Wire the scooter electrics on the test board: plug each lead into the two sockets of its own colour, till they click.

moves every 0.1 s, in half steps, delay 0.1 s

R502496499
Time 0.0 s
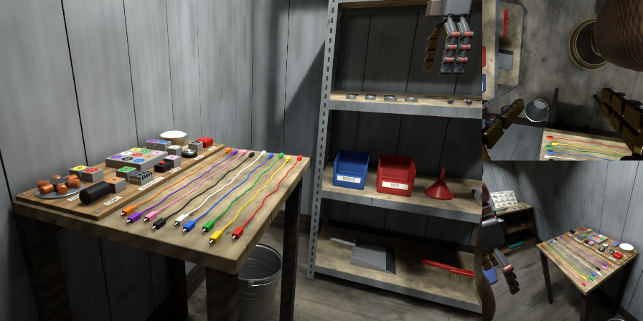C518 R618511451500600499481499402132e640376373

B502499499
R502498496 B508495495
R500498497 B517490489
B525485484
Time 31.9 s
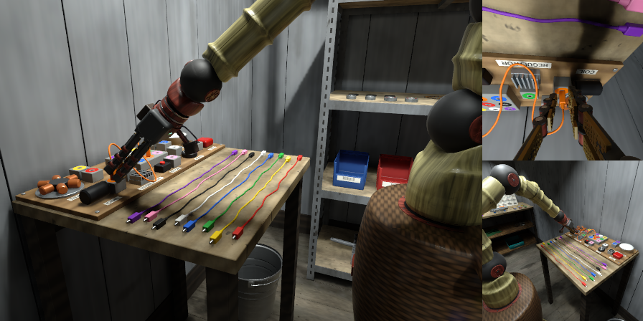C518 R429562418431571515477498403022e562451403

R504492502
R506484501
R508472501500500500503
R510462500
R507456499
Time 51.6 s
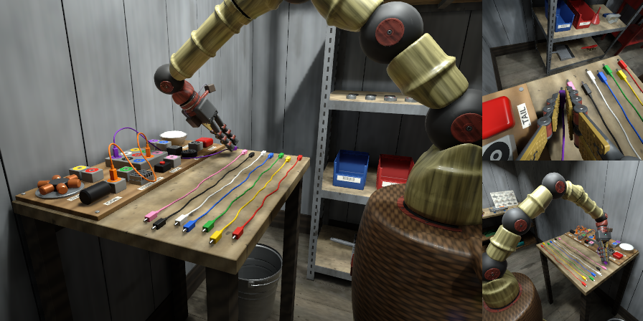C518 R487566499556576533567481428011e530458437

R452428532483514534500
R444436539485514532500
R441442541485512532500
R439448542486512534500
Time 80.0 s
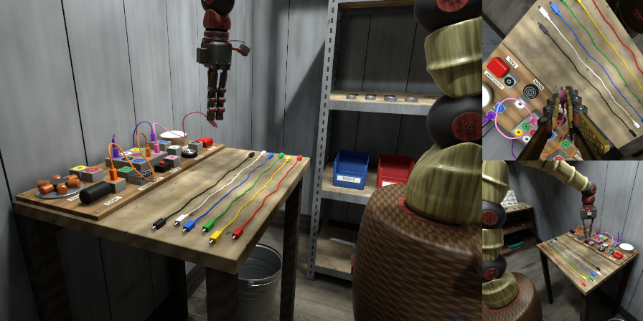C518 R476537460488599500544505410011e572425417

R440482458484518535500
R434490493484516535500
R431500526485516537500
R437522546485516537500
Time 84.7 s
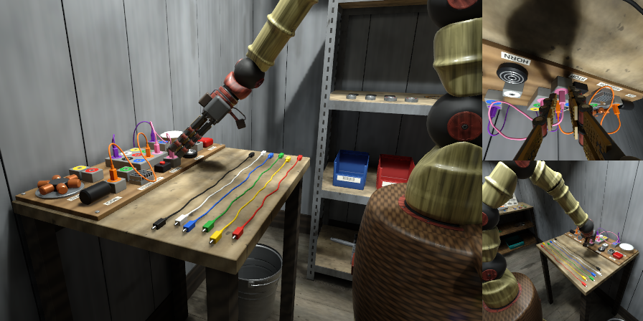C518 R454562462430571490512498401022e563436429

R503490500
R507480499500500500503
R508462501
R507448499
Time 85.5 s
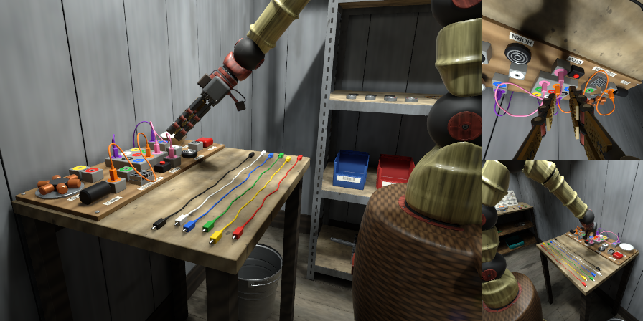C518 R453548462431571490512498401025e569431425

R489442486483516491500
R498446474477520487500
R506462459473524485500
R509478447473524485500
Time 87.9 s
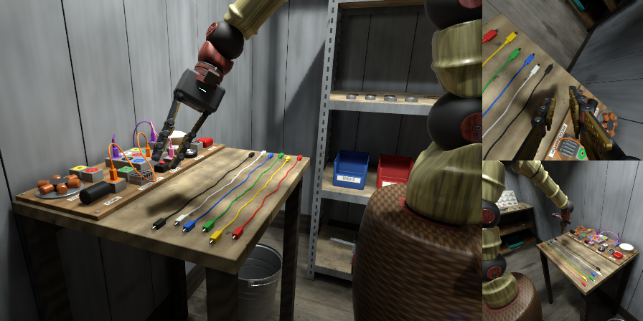C518 R460551402459581458416449484025e567427411

R510526454473524485500
R510528454473524485500
R510530457472524484500
R511534459473524485500
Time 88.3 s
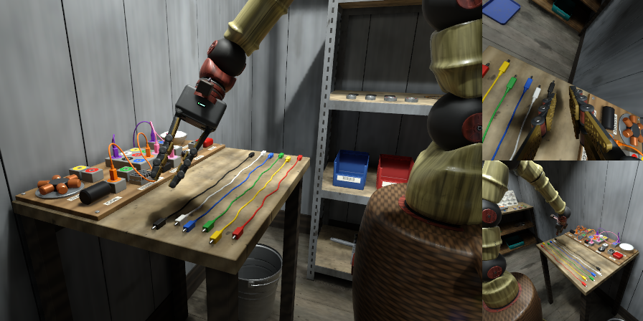C518 R461558391460576449409460511025e561430411

R508534468473524485500
R507530477473524485500
R504520489477522487500
R505514494481518489500
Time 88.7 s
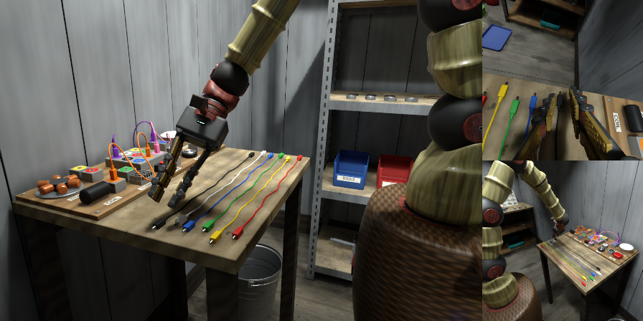C518 R462564386459571443409472531025e556433411

R503504498488510494500
hold
hold
hold
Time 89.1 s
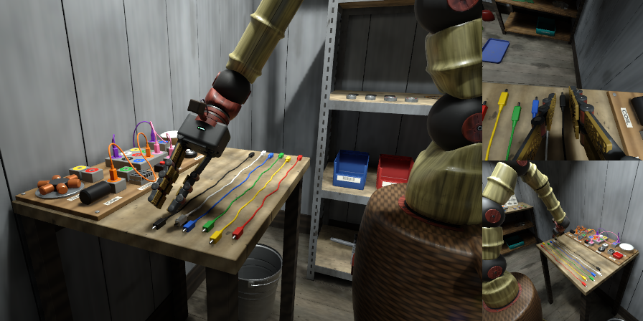C518 R462566386458569441410478538025e554434412

R498510501500500500492
R494522502
R495528504
R500522503
R503514500
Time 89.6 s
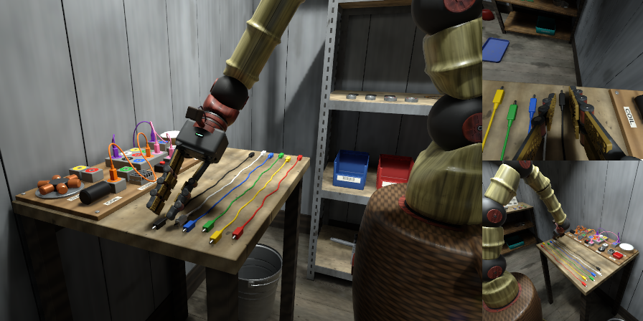C518 R461570386458569441410478538025e550437413

R504510502501502502491
R501508502
hold
R504502502502500499487
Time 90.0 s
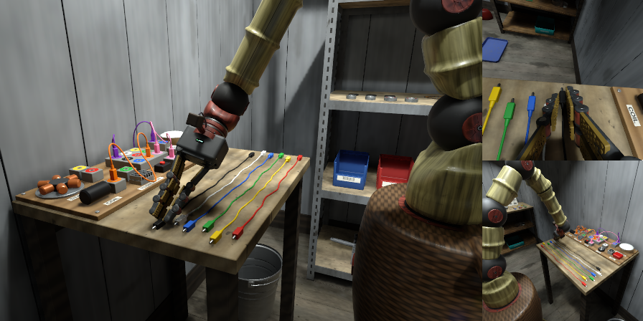C518 R461572386457568441411477539013e549438414

hold
hold
hold
hold
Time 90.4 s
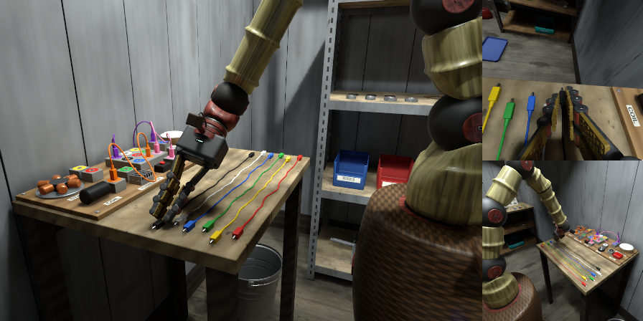C518 R461572386457569441411477539012e549438414

hold
hold
hold
R502492503507496499500
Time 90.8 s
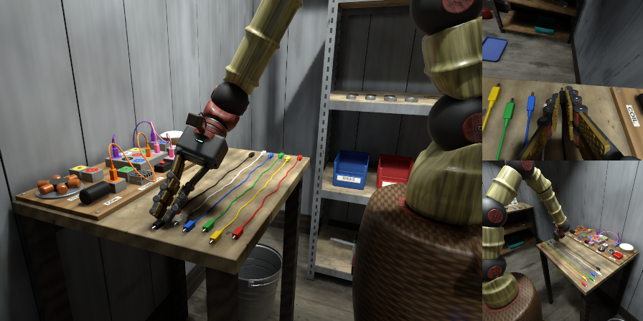C518 R461572386457569441411477539011e549438414

R501476504516492501500
R494448512527488502500
R489424521532486503500
R481418535534484504500
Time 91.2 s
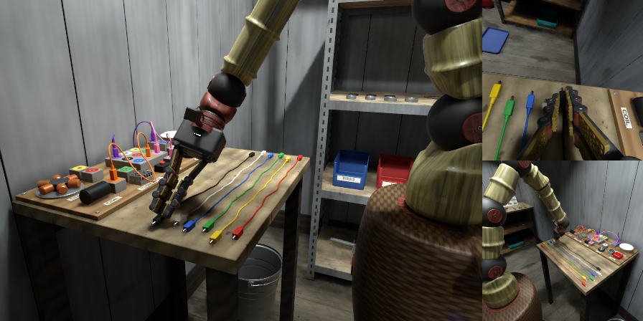C518 R460568387459574446409473532011e553434411

R475426542534484504500
R469434552535484503500
R469438555535484503500
R470440556535484503500
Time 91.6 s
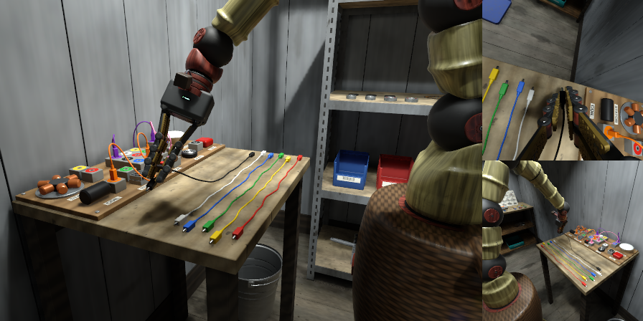C518 R455553395463584461407465514011e562428408

R472440555535484503500
R470442556536484505500
R470446559535484506500
R468456563534484504500
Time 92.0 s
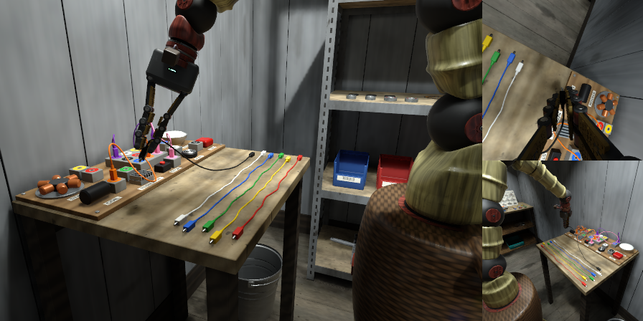C518 R449542407464591479408462494011e564427407

R466468567535484503500
R464480571535484503500
R463486572536484505500
R464490574536484505500
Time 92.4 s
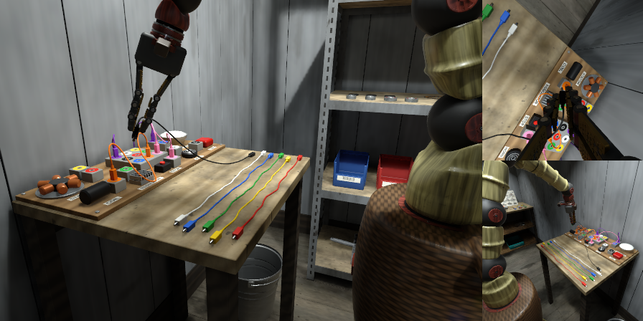C518 R440535422463593499411464472011e561428408

R464492574536484505500
R464492574536484505500
R464496574536484505500
R464498574536484505500
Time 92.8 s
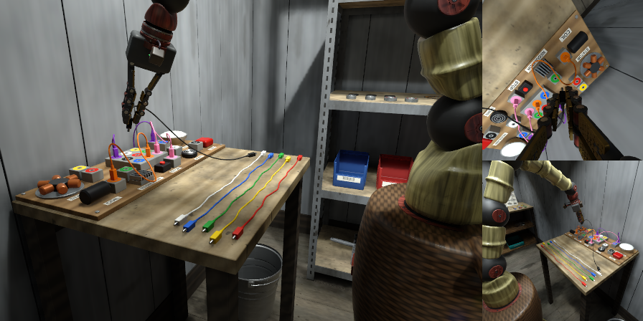C518 R433534435460590515416470455011e557430409

R465506573535484503500
R470528566536484505500
R478554553536484505500
R489576534536484505500
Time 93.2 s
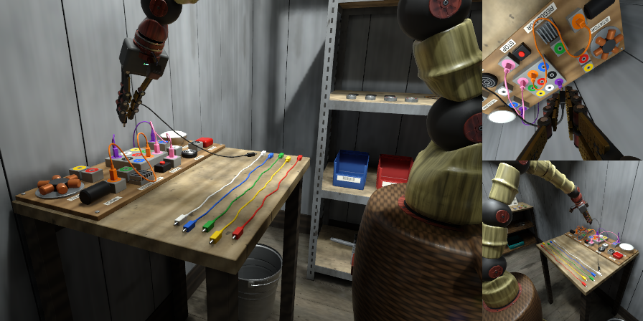C518 R424537451454582534423483438011e549435411

R495582516534484504500
R502576506528486503500
R504560502522490503500
R506540501
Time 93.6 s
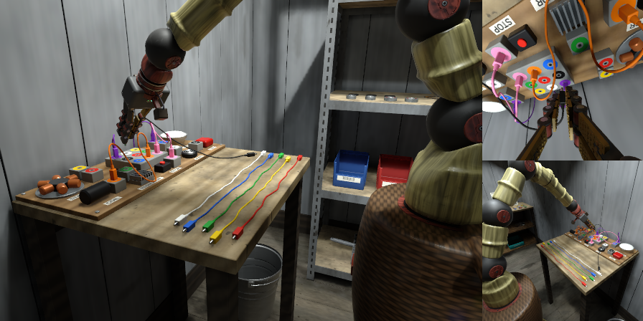C518 R423553454448572546431496428011e542441410

R504526502
hold
R504504502500500500500
hold
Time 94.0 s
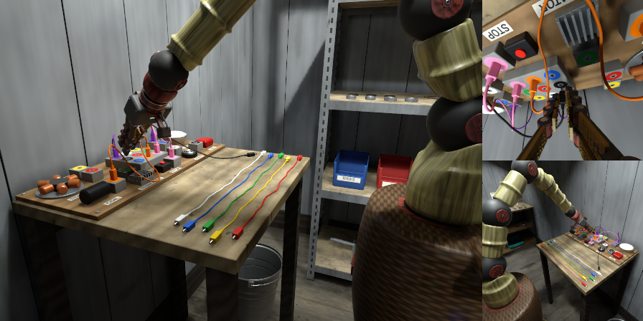C518 R423558454448571548431498427011e540443410

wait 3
R504496502
hold
R504496502
hold
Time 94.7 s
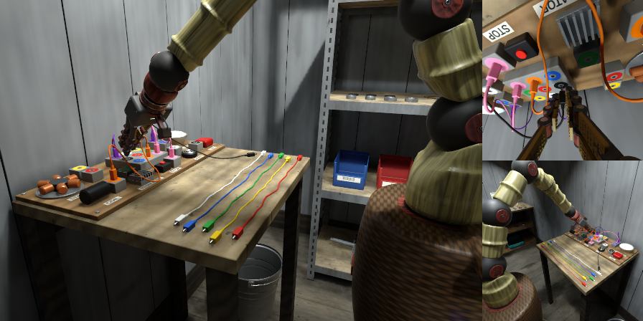C518 R423558454448570548431498427011e541443410

hold
R502500503
R504502505
R504504505
R502504503
R502506503
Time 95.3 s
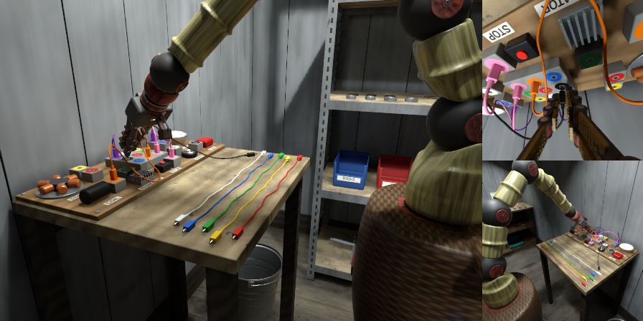C518 R423559455448570548432498427011e540443410

R501508502
R503512500
R503518500
R504522502
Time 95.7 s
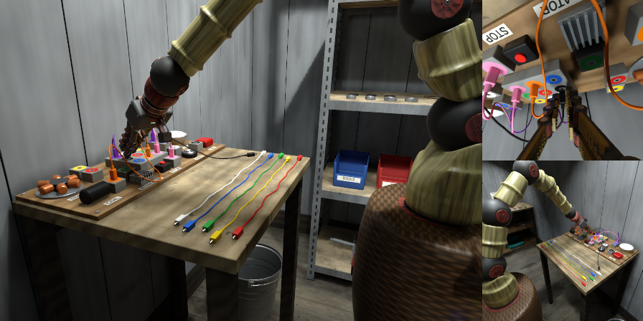C518 R423561455447570548432498427011e539444410

R504526502
R504528502
R504534502
hold
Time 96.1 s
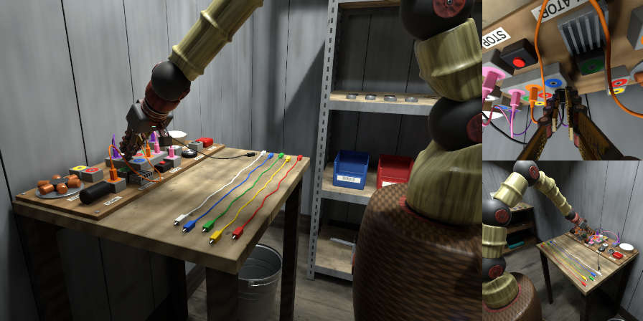C518 R423562455446569548431498427011e538445410

hold
R504516502
R504500502
R504496502
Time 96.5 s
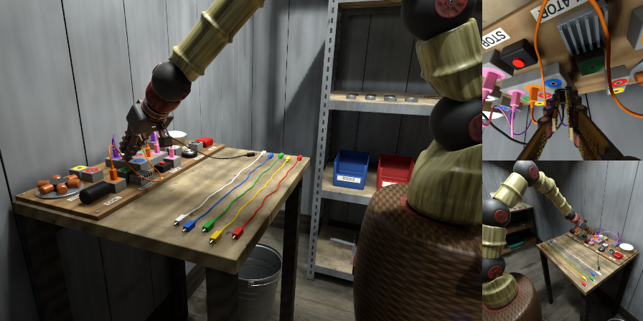C518 R423562455446569548431498427011e538446410

hold
R506496501
hold
R506496501500500500511
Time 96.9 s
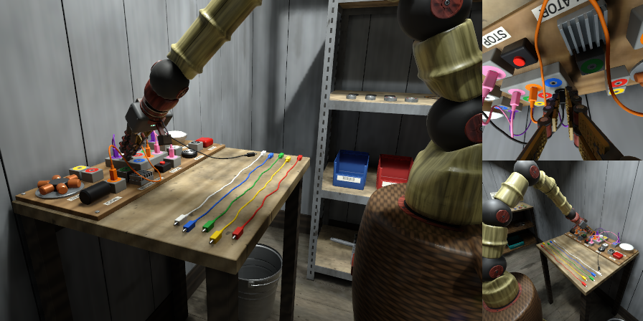C518 R423562455447570548431498427011e539445410

hold
hold
hold
hold
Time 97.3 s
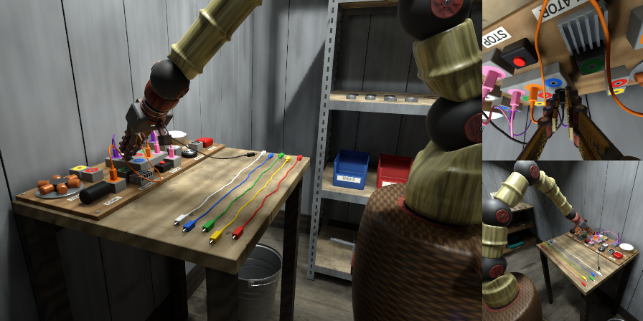C518 R423562455447570548432498427011e539445410

hold
hold
hold
R501494502
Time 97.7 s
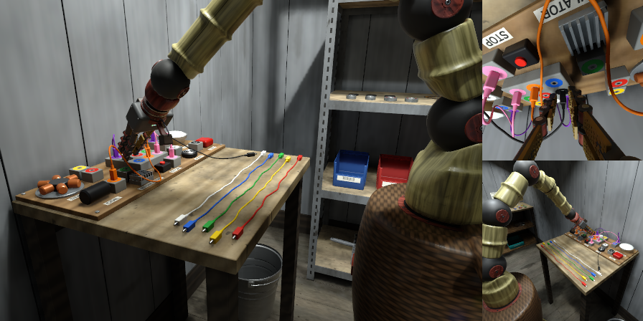C518 R423562455447570548431498427022e539445410

R504484499
R508470497500500500503
R506450498
R501432502
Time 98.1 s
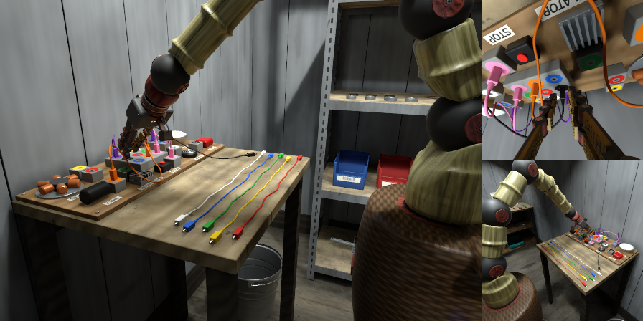C518 R424559454448570548431499427022e540443410

R493424511
R491426517500498500500
R499430521498496494500
R514432522496490485500
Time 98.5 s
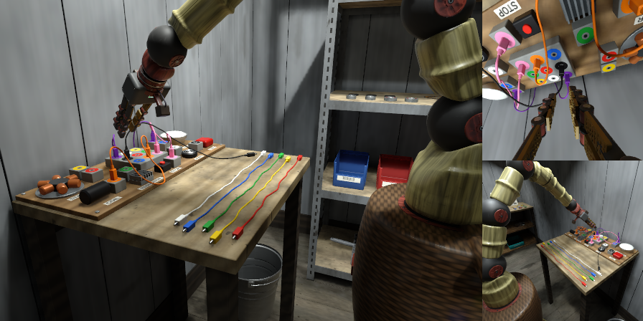C518 R422544457447571547432499427025e545438410

R540448525494484476500
R561470529492480471500
R570488532491480469500
R569494533491478469500
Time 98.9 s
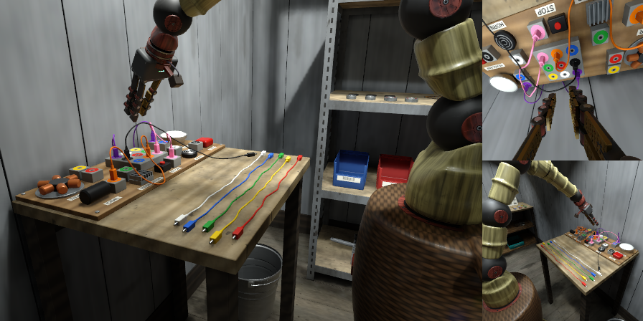C518 R430536462456581538441506419025e552433413

R569498533491478466500
R569500533491478466500
R570500532491478466500
R570500532491478466500
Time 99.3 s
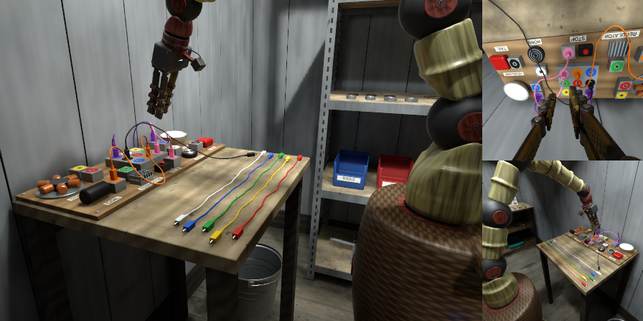C518 R444536468470592527457512411025e557431417

R569500533491480466500
R569506533491480466500
R567514534491480466500
R567522534491478466500
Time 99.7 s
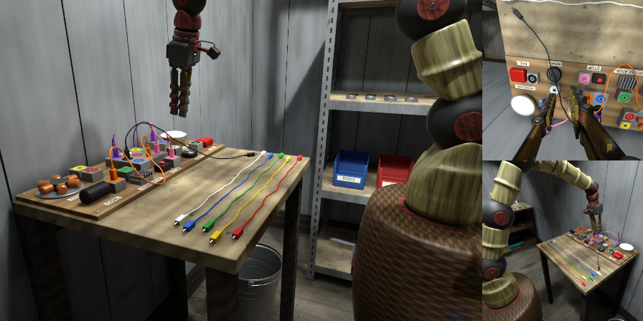C518 R457536474488598517474513404025e557432422

R563526532491478466500
R563530529493480465500
R561530529493480465500
R561532529493478465500
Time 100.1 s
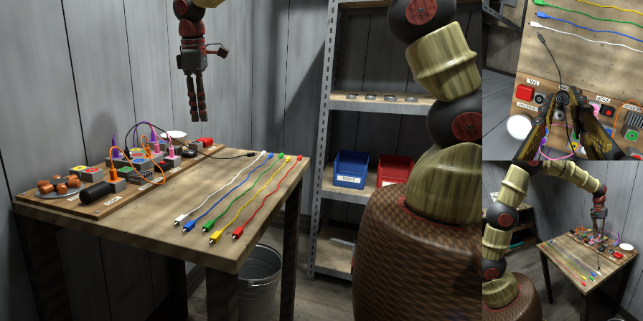C518 R471543480512599510494511401025e551437429

R561530529493478468500
R562532528493478468500
R561530529493480468500
R559532527491480466500
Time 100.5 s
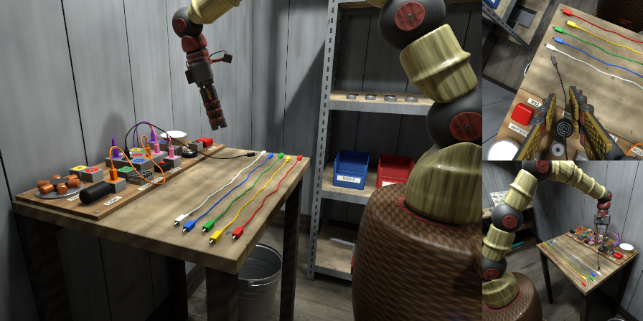C518 R482548486530595507510505401025e547440433

R558534526491478466500
R558534526493478468500
R557536524493478468500
R553538522493478468500
